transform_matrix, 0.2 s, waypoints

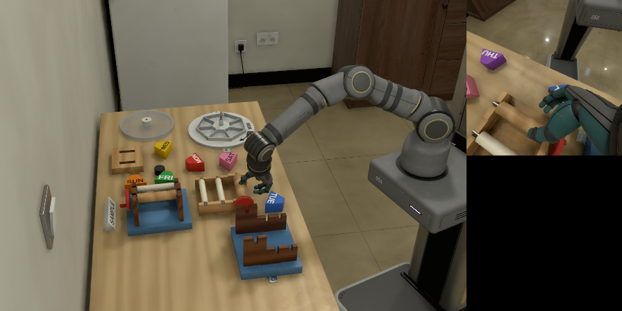R 534 -192 851, 34 -57 -74, -77 27 -57, 40, tips 12 13 105, 20 66 105, 5 65 106. Base. Camera 1210 994 1887, -38 -73 -56, -89 46 0
matrix: -0.531 -0.774 0.345 0.534 -0.771 0.273 -0.575 -0.192 0.351 -0.572 -0.742 0.851; gripper: 0.040; thumb: 0.012 0.013 0.105; index: 0.020 0.066 0.105; middle: 0.005 0.065 0.106
base: 0.000 0.000 0.000

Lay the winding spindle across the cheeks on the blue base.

matrix: -0.534 -0.770 0.351 0.547 -0.772 0.274 -0.573 -0.215 0.345 -0.577 -0.741 0.823; gripper: 0.038; thumb: 0.012 0.015 0.105; index: 0.020 0.064 0.105; middle: 0.005 0.064 0.106
base: -0.001 0.001 0.000
